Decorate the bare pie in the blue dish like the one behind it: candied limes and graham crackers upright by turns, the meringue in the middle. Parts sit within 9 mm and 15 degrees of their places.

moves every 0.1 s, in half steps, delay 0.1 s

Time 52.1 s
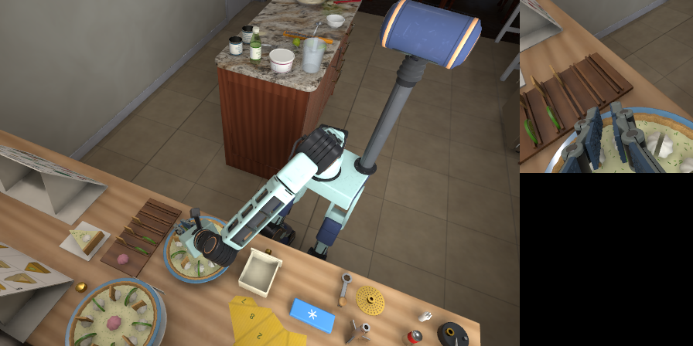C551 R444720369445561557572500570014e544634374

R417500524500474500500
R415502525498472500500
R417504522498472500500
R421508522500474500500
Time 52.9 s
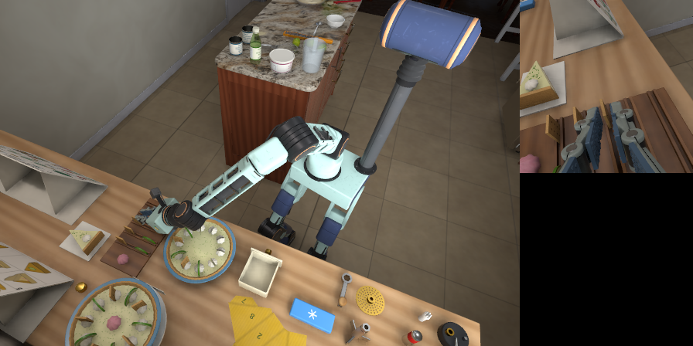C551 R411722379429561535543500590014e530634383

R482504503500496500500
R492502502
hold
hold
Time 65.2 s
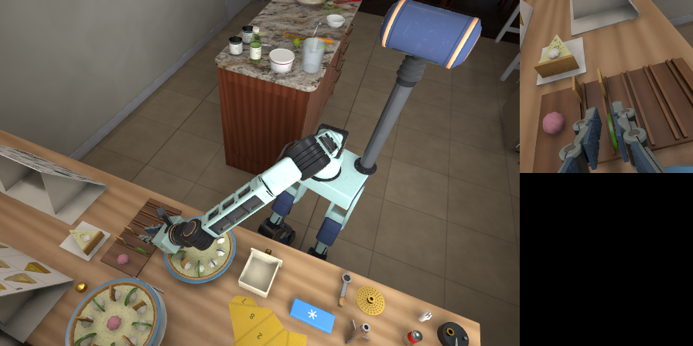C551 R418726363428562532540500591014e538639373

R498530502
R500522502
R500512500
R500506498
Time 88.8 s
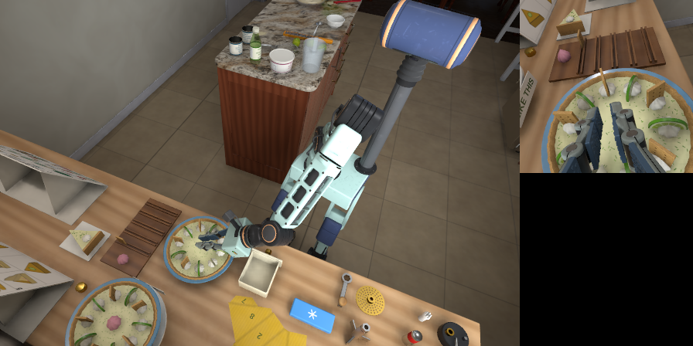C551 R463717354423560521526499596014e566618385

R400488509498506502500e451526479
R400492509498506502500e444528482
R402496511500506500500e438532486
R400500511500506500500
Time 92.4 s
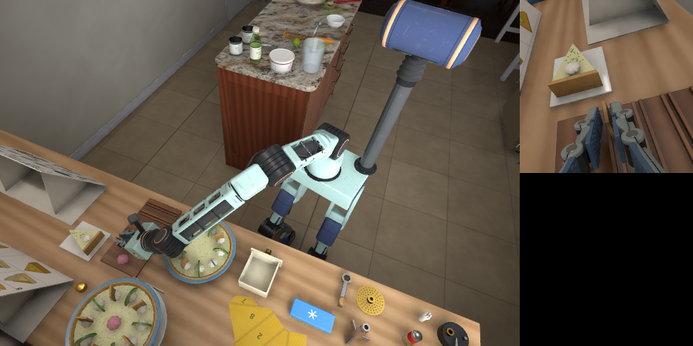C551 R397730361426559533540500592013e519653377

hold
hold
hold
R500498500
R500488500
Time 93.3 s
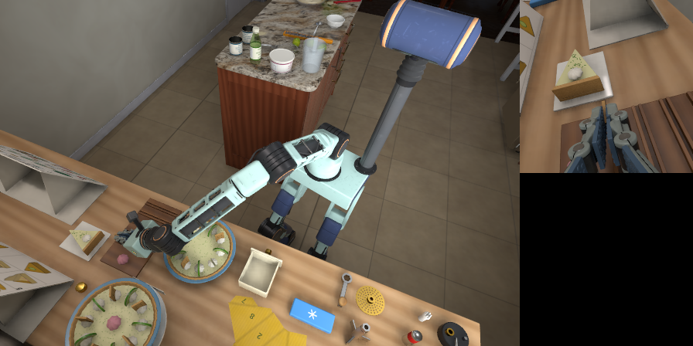C551 R397725361426559533540500592003e520650378

R571464480500510500500
R589466476500514500500
R599468473500518500500
R601474472500520500500
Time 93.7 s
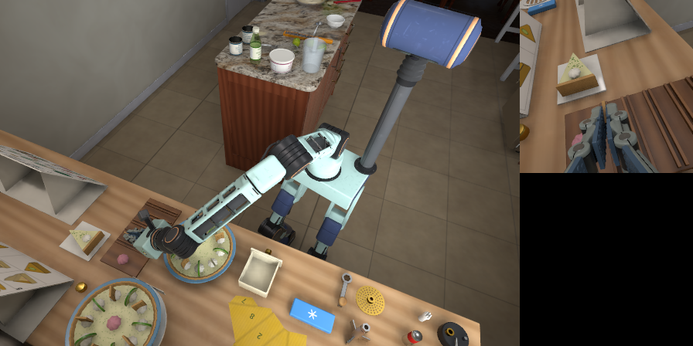C551 R411716357428559537546500589003e530642376

R603476472502520500500
R601478474502520498500e550490482
R603478472500520498500
R604482471500520500500
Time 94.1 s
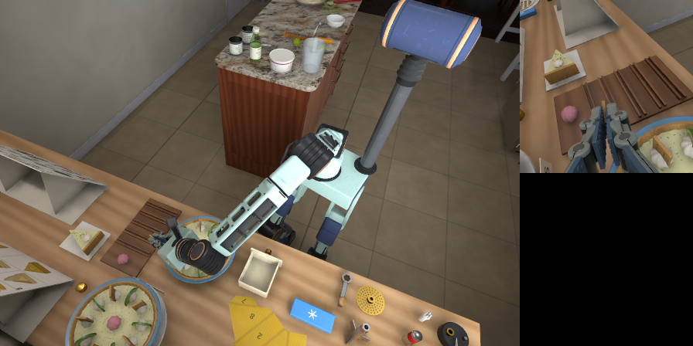C551 R433711351434559547558500582003e541638373

R604488471502518500500
R604492471502520500500
R604496471500520500500
R597508475500518498500
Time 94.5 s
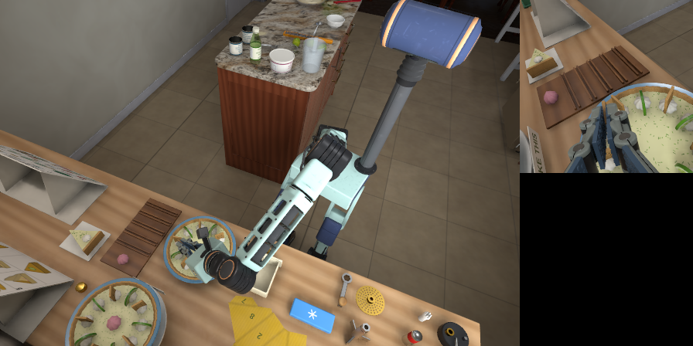C551 R456708345441559555568500573003e551636370

R581520478502514498500e514514487
R552534486502510500500e504518489
R527542493
R509536496
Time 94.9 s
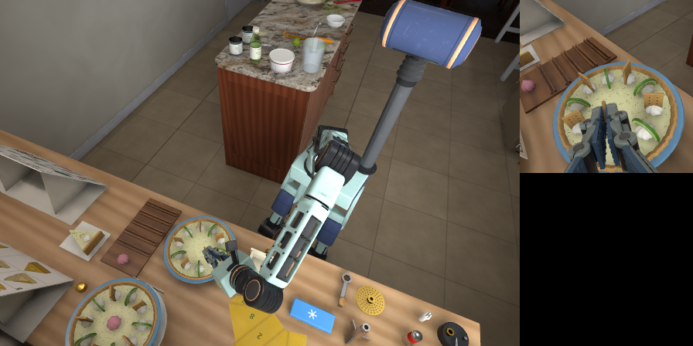C551 R474711340447559561575500566003e555638367

R502522498
R500512500
hold
hold
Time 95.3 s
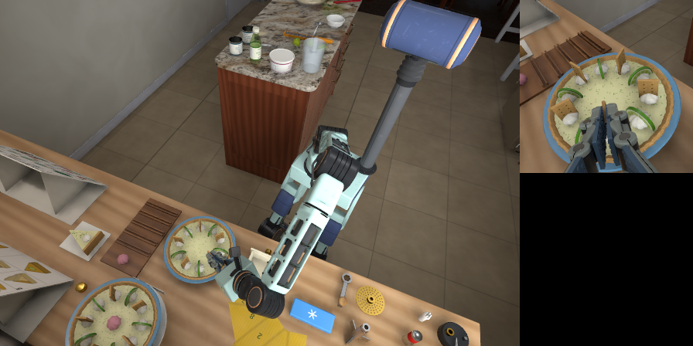C551 R475717340447559561576500565003e555641365

hold
R500504500
R500512498
R500518498
R500520500
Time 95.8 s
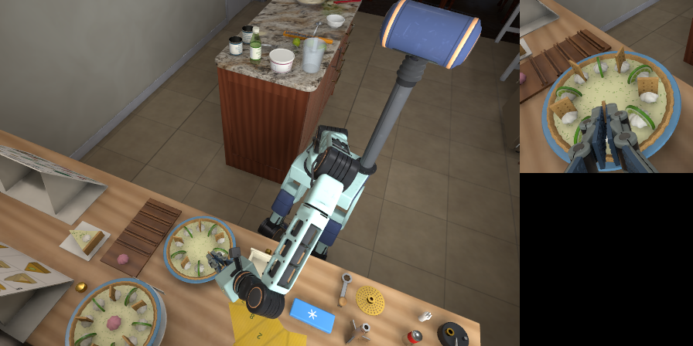C551 R475718340447559561576500566003e555641365

R500520500
R500518500
R500512500
R500504500500500500510
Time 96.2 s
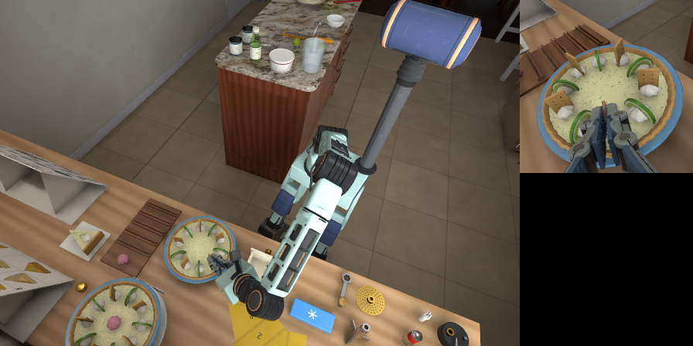C551 R475722340447559561576500566003e555643364

R500500500500500500508
hold
hold
R500498500
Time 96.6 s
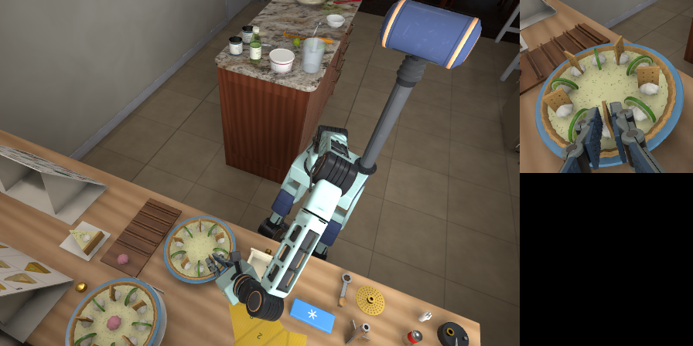C551 R475723340447559561576500566014e555644364

R500490500
R498478500
R492466502500494500500
R482464503500486500540
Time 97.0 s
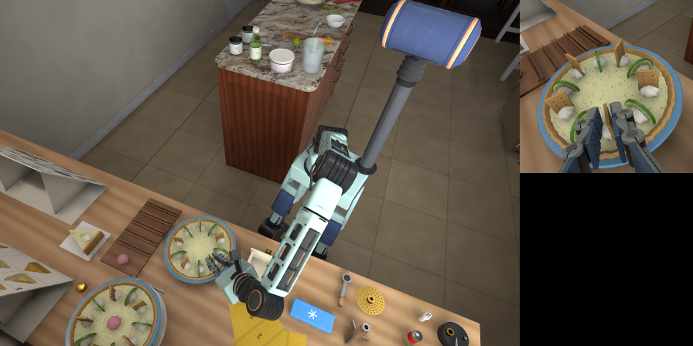C551 R475721340447559561576500566014e555643364

R472470503500478500540
R462480503500470500540
R458488506500464500540
R456492506500464502531
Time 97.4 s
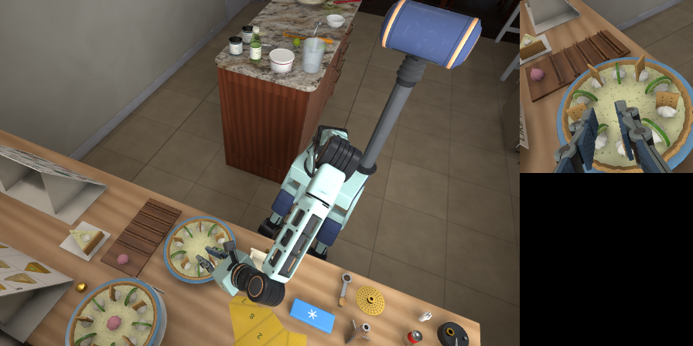C551 R469714340438559552564500577031e556634370

R456496506498462502500
R456500506498462500500
R457502508500462500500
R454504507500462500500
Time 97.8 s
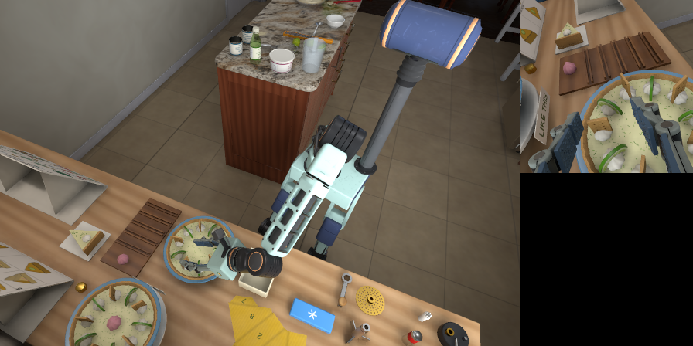C551 R459713342425558532540500592062e557625378

R454504507500462500500
R454504507500462500500
R453506507500462500500e498486519
R454508507498462500500
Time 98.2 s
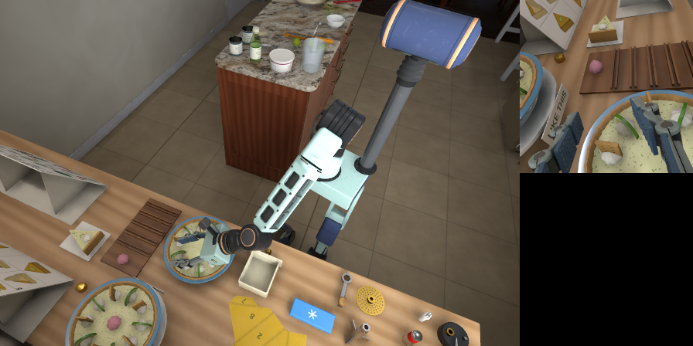C551 R449714344419558510512500599062e556620384

R460506506498468500500
R467506507500472500500
R469508506500474498500e474496515
R469508506500474498500e447486541
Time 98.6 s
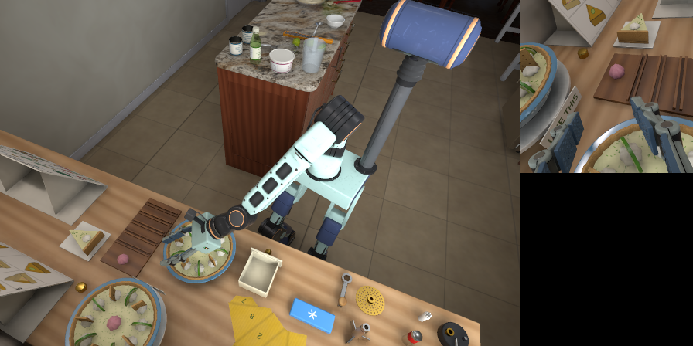C551 R440716345419558489486500599062e556619386

R465506507500474500500
R466506505500472500500
R464504503500470500500
R462502503498470502500
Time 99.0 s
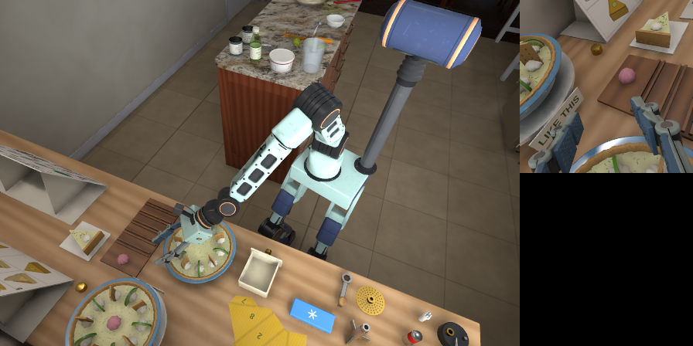C551 R433718347424559474467500594062e542617397

R462502503498470502500
R460504502498468500500
R458504502500466500500
R456506505500464500500
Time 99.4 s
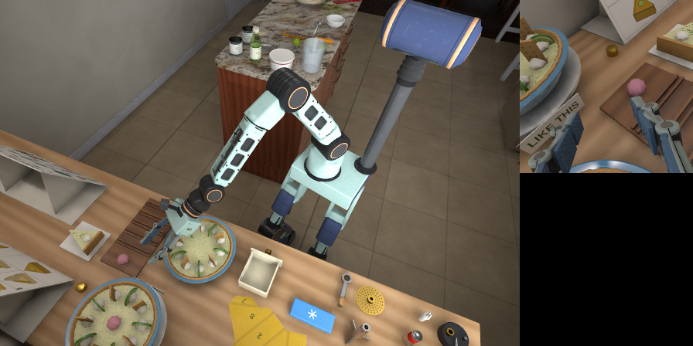C551 R424720348432559457447500585062e524618415

R452506503498464500500
R448506506496462501500
R448504504496460503500
R446502506496464503500e430614599
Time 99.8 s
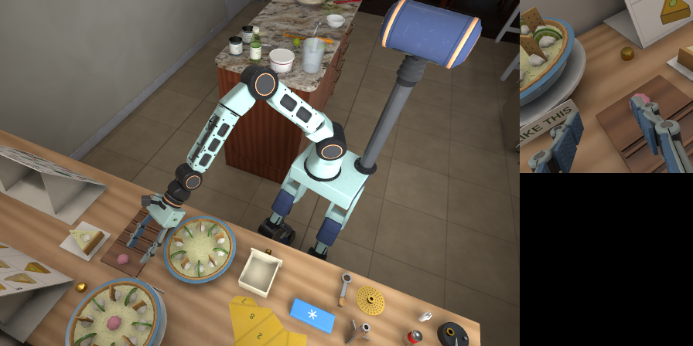C551 R415723348446560441426500568062e505631440

R448504506496468501500e446610566
R458506502498474500500e458596537
R462510505498482502500e469578516
R472508503498490502500
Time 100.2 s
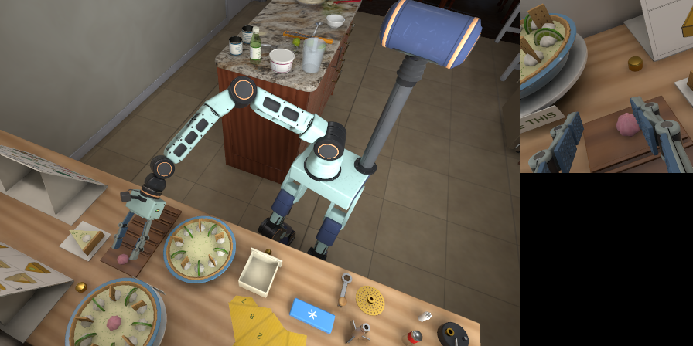C551 R404724350461560430412500548062e493654455

R480504500498494500500
R489500498
hold
hold
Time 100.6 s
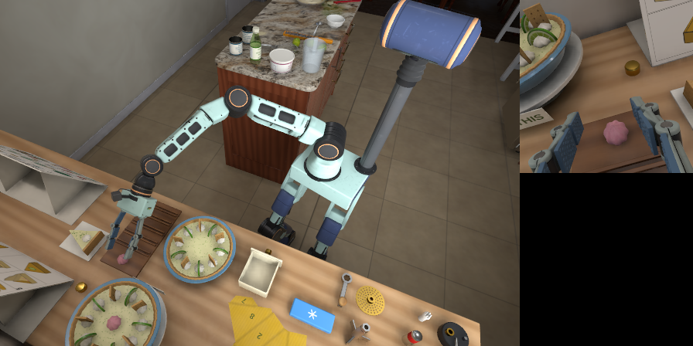C551 R399725350465559427410500543062e490662455

R498514498500500500494
R493526497500500500482
R495536497
R498536498
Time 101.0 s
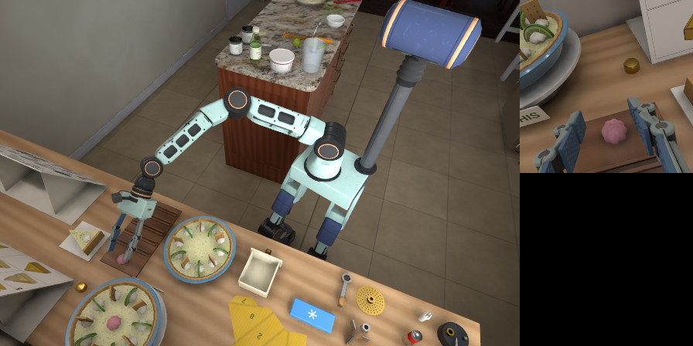C551 R399728350465559427410500543050e489664455

R498532498
R500524500500502500494
R500516500
R500508500500500500500
